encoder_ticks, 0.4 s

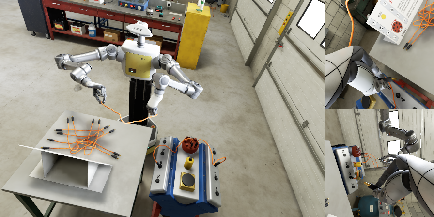R joints 55 69 -37 121 106 -37 -64, 633 -131 342, 63 43 -65, -32 90 29, 0, tips 17 38 134, 18 59 135, 7 48 68, -11 47 60. L joints 68 56 -39 112 70 -97 32, 659 218 344, -8 22 -97, -89 43 17, 0, tips 17 -39 134, 18 -59 136, 7 -49 68, -11 -46 60. Torso joints 772. Base. Camera 1556 269 1200, -75 0 -66, -12 98 14
2669,2828,1626,3428,3257,1623,1325,0,17,38,134,18,59,135,7,48,68,-11,47,60,2827,2682,1606,3319,2844,942,2411,0,17,-39,134,18,-59,136,7,-49,68,-11,-46,60,772,0,0,2048

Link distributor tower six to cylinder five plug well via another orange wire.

2669,2828,1626,3428,3256,1623,1326,0,16,72,117,24,28,118,7,48,68,-11,47,60,2827,2681,1606,3318,2844,942,2412,0,21,-75,117,25,-22,115,7,-48,68,-11,-46,61,772,-4,94,2046
